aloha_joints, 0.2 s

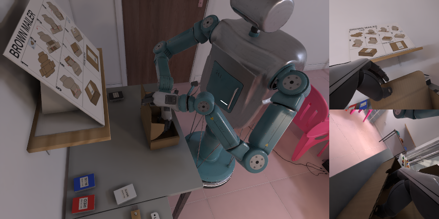R joints 49 37 -70 113 43 -52 -13, 431 -49 18, 28 -2 -96, 20 98 4, 57, tips 12 11 124, 20 81 125, 4 84 125. L joints 47 22 -40 121 26 -60 53, 523 -14 263, 27 -63 -73, -86 18 -48, 16, tips 15 -32 123, 21 -62 125, 4 -64 125. Torso joints 280. Base. Camera 776 473 822, -38 -56 -73, -87 48 9
[0.819, 0.379, -0.701, 2.114, 0.453, -1.047, 0.926, 0.17, 0.015, -0.032, 0.123, 0.021, -0.062, 0.125, 0.004, -0.064, 0.125, 0.856, 0.650, -1.222, 1.981, 0.746, -0.901, -0.228, 0.59, 0.012, 0.011, 0.124, 0.020, 0.081, 0.125, 0.004, 0.084, 0.125, 0.280, 0.000, 0.000, 0.000]

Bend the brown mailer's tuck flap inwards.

[0.779, 0.388, -0.709, 2.098, 0.433, -0.998, 0.912, 0.17, 0.015, -0.029, 0.124, 0.021, -0.063, 0.125, 0.004, -0.064, 0.126, 0.847, 0.651, -1.228, 1.960, 0.747, -0.886, -0.236, 0.61, 0.015, 0.010, 0.124, 0.021, 0.083, 0.125, 0.004, 0.084, 0.125, 0.279, 0.000, 0.000, 0.000]
